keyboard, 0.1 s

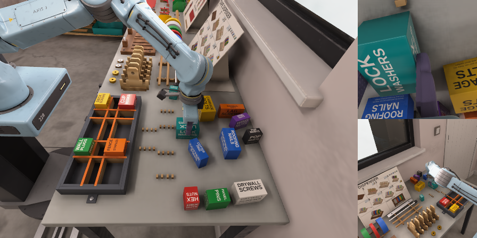R 56 462 443, 0 100 0, -1 0 100, 54. Base. Camera 510, 4 73 69, 100 -6 0

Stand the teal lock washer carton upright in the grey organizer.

> r3 x14
